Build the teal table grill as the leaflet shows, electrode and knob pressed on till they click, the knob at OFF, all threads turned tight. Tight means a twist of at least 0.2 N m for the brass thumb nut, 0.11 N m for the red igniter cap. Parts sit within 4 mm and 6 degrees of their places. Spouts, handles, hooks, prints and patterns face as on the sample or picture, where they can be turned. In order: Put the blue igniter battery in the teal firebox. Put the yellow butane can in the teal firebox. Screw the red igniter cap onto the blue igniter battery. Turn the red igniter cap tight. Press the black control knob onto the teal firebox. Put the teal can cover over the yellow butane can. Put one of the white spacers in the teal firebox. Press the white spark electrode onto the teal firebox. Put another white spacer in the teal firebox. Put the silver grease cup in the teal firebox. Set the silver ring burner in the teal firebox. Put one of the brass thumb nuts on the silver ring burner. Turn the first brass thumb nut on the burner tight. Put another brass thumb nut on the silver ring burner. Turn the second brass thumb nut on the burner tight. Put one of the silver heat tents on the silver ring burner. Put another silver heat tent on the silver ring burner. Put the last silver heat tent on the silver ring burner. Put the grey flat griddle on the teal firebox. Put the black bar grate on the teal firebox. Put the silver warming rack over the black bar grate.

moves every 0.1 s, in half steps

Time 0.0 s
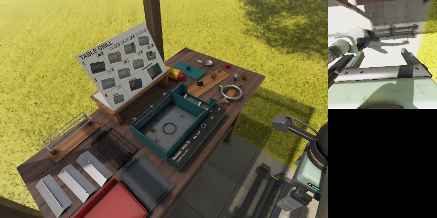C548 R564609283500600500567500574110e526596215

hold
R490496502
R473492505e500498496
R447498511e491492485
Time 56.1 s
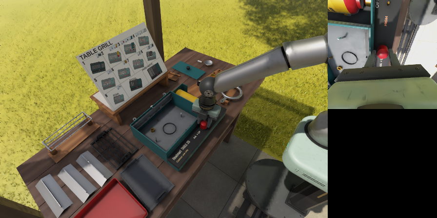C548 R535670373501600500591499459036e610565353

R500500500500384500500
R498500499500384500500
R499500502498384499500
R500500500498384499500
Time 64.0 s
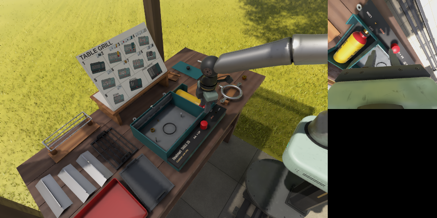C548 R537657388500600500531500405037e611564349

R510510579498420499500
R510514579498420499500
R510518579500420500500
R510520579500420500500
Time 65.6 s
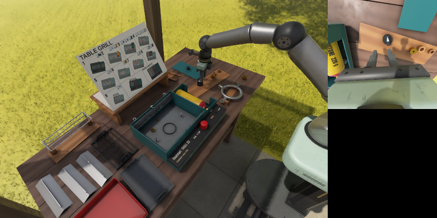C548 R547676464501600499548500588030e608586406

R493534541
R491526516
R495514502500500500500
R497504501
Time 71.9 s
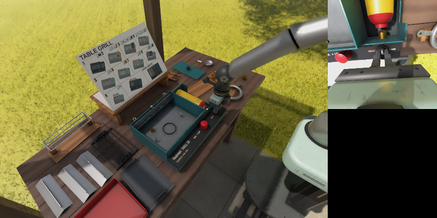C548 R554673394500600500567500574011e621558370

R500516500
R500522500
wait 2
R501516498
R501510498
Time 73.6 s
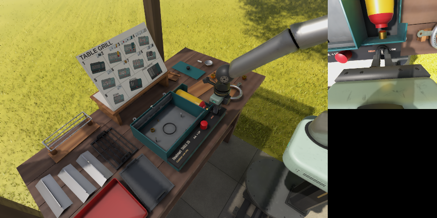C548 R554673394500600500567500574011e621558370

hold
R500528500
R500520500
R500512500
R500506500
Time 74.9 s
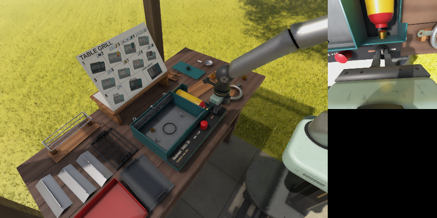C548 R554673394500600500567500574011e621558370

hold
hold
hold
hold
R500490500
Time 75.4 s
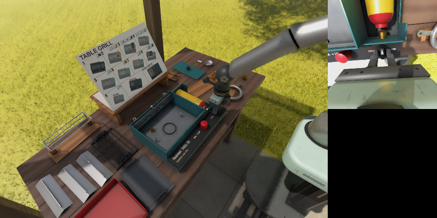C548 R554673394500600500567500574024e621558370

R500472500
R500458511499492497500
R496452529496476494500
R490460557492458488500
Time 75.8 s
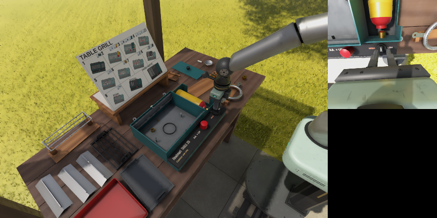C548 R554665397502600499560500580024e624557370

R485478586491440481500
R482494604491430476500
R481506610494426475500
R482512613496424474521
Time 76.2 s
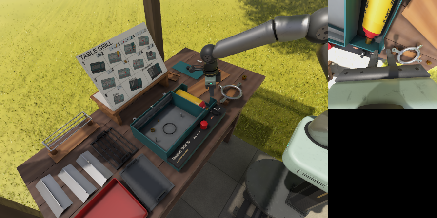C548 R551662418519598498514500599024e613567383

R482514613501424474500
R481516614504424476500
R478516615509424475500
R477516619514424478500
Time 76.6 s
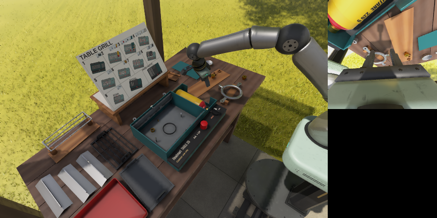C548 R547665443535592515458501591045e602583394

R474514620517424481500
R470514625519424482500
R466516629522424486500
R464516633523424488500
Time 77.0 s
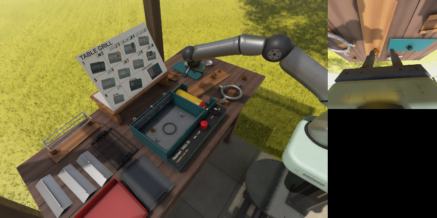C548 R542669471530584546416501554045e598593400

R461514634523426493500
R458520630524432496500
R460524622522440499500
R465530605514456502500
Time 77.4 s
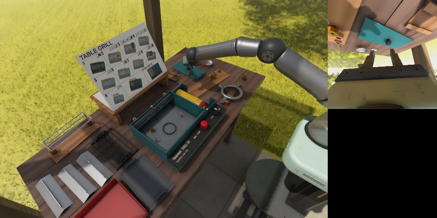C548 R534673499506573568400501507045e599600408

R474534581507478503500
R482534553504492502500
R488530526
R496520509501498503500
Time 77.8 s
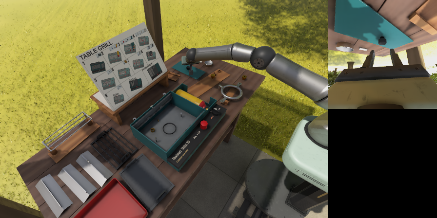C548 R531680512499571570400501498045e599614416

R497508501
hold
hold
hold
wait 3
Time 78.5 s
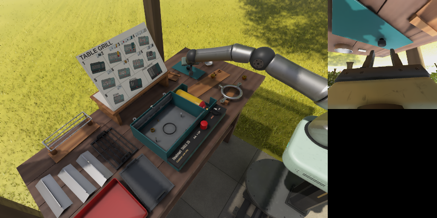C548 R531681512498571571400500497045e599614416

R500512500
R500524500
R498532499
R498530499
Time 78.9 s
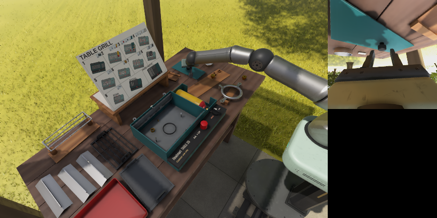C548 R531686512498571571400500497045e598616416

R500524500
R502518501
R500510500
hold
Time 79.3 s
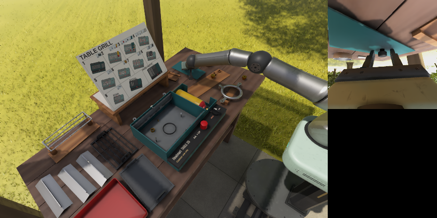C548 R531690512498571571400500497045e598619416

R500500500
R500500500499500502460
R500500500499502502460
R502500501500502500461
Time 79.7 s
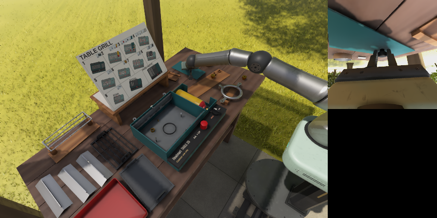C548 R531690512498571570400499498025e598619416

R500500500
hold
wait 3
R500480500
R502458496
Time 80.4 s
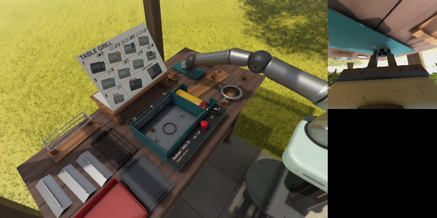C548 R531687512498571570400500498025e598618416

R505434478
R509424456500498500500
R517422424
R524436399
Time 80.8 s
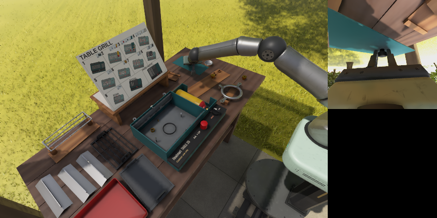C548 R533672500497571571400499496025e601599409

R529454383
R529468379501498498500
R527474374
R522474374
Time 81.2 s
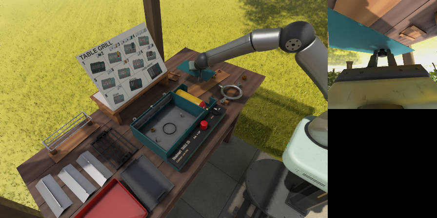C548 R539664473496570571400500495025e605578391

R513474374498500499500
R504474375
R492470373
R479470376
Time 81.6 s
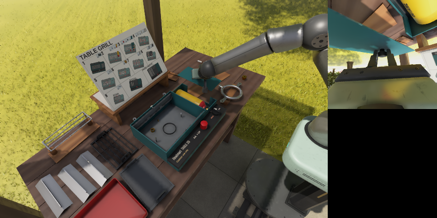C548 R538658446496571570400500495025e610568376

R468474382501498498500
R461478392
R463492413
R472510435
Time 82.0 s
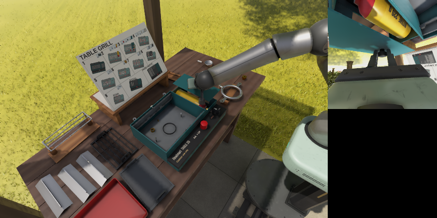C548 R530655425496571571400501494025e609566367

R482524461
R491528481
R494526493
R497522497
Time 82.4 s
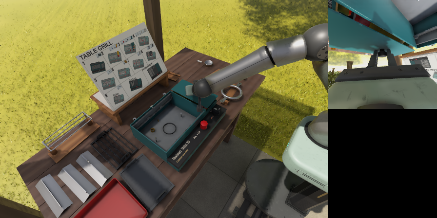C548 R528661421496571571400501494025e605569365

R498512499
hold
hold
hold
R500500500
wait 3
R499506497499500502500
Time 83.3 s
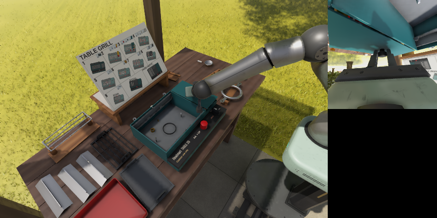C548 R528662421496571571400501494025e604570365

R498514495
R497516497497500501500
R498514499
R500512500
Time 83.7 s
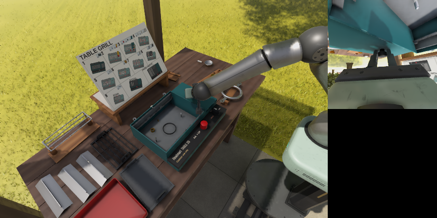C548 R527665420495572569400499494025e603571366

R501508498
R500504500
hold
hold
R500502500500500500511
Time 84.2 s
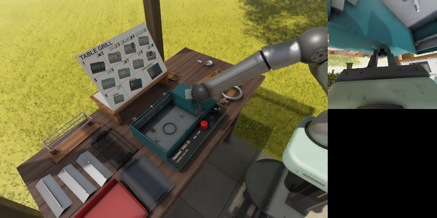C548 R527666420495572570400499494025e603572365

hold
hold
hold
R501494494
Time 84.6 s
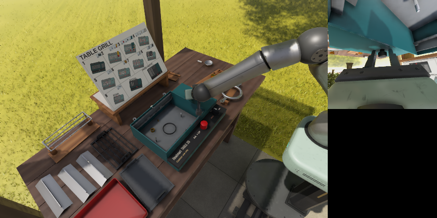C548 R527666420495572570400499494036e603572365

R501482483
R504470471500502500500
R509462467496504498500
R523464473485510500500
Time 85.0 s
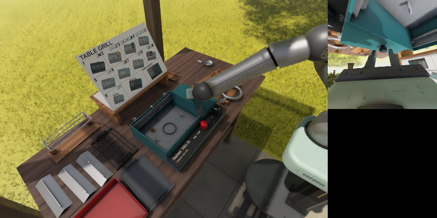C548 R529660414497573568400500496036e605569364

R549470483470522499500
R571484495455532502500
R584496503445538506500
R589508512439542508500
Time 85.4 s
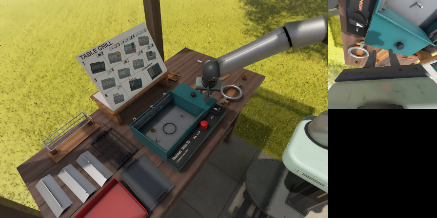C548 R545657413507592538402499521036e617561371

R587514515439542514500
R583526516441542519503
R580542512441542524500
R563562507446542526500e544498553
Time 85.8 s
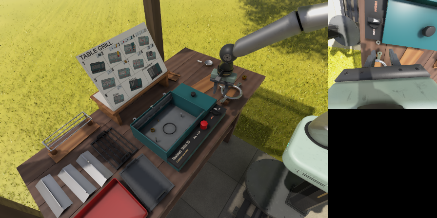C548 R562664415496600494414499551039e631556383

R539578500453538527500
R518582495465530524500
R505574494478518514500
R498556490490508507500
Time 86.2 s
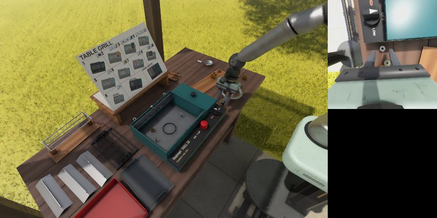C548 R566681413479594475425501566039e634560396

R492536490497504503500
R493518492
hold
hold
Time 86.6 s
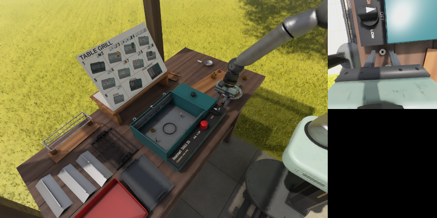C548 R564684412478594474426501567039e632563398

hold
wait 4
R500514500
R500528500499500502500
R500528500
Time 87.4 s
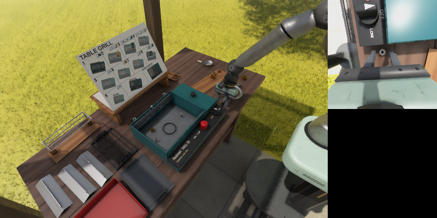C548 R564687412477594474426500567039e631564400

R500520500
R499512497
hold
hold
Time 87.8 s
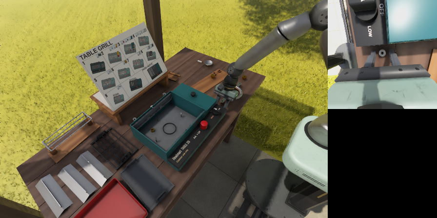C548 R564690412477594474426500567039e630566402

R500500500502500501461
hold
hold
hold
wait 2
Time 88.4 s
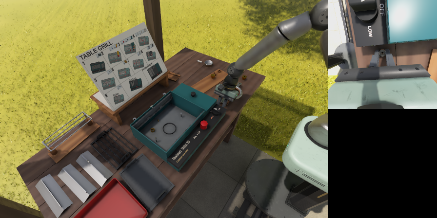C548 R564690412476594475426499567018e630565402

R500480500
R500456500
R500426500500506500500
R497404501498510499500
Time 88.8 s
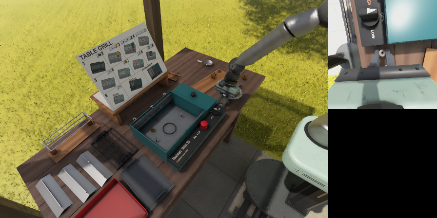C548 R564681412476594475427499568018e634561397

R496388500500514500500
R491384496500514500500
R471404482498514499500
R444432468498514499500
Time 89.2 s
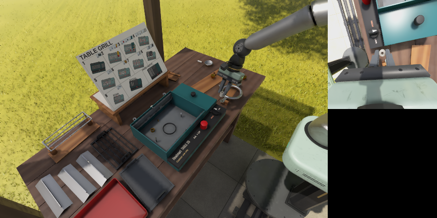C548 R561657411474594478435500576018e641553385

R415468450501516498500
R395494437500516500500
R386508433500516500500
R386508433500518500500e425530481
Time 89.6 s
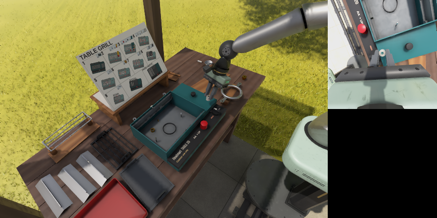C548 R540654399472594481444501583018e631556382

R386506433499518502500e424534474
R386508433501516503500
R386508433502516501500
R386508433500516500500
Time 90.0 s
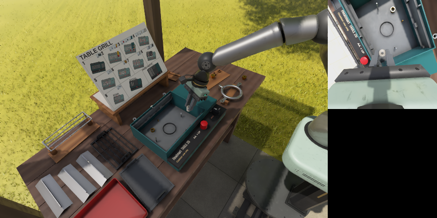C548 R514655384470594485455500589018e613565377

R386510433499514502500
R387510434499514502500
R392512438499512502500
R401518442501510503500
